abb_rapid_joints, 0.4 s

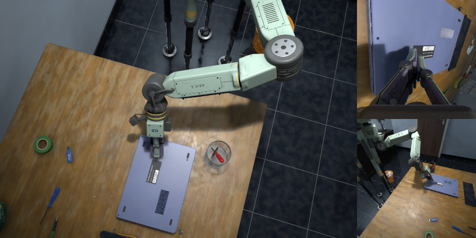R joints 15 107 104 106 120 74 -8, 566 -531 64, 57 -34 -75, 63 -40 66, 0. Torso joints 585. Camera 737 -540 1067, -23 12 -97, 47 88 0
MoveAbsJ [15.3,107.0,104.2,105.8,120.0,74.2,-7.8], vmax, fine, tool0;
g_MoveTo 0.0;
Set_torso [584.8];

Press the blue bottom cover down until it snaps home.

MoveAbsJ [15.7,105.0,103.2,95.2,112.7,70.6,3.6], vmax, fine, tool0;
